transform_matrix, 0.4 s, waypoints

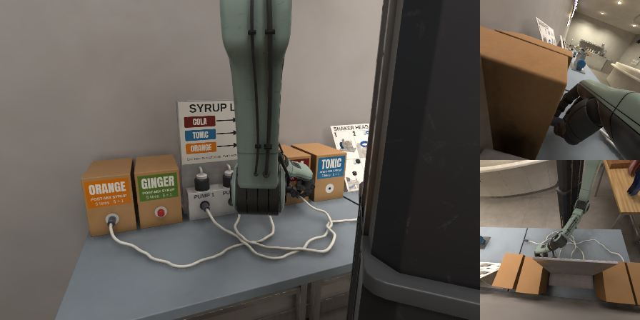R 129 -602 62, 5 -35 -94, -84 -53 15, 10, tips 14 43 147, 30 72 150, 0 73 150, -13 51 68. Base. Camera -39 345 438, 37 -89 -26, -92 -38 -1
matrix: 0.545 -0.837 0.046 0.129 -0.777 -0.526 -0.345 -0.602 0.313 0.152 -0.937 0.062; gripper: 0.010; thumb: 0.014 0.043 0.147; index: 0.030 0.072 0.150; middle: 0.000 0.073 0.150; ring: -0.013 0.051 0.068
base: 0.000 0.000 0.000

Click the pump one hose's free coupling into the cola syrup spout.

matrix: 0.544 -0.838 0.043 0.125 -0.780 -0.524 -0.341 -0.602 0.308 0.152 -0.939 0.060; gripper: 0.000; thumb: 0.025 0.085 0.126; index: 0.027 0.049 0.140; middle: 0.007 0.051 0.139; ring: -0.013 0.052 0.067
base: 0.000 0.000 -0.001
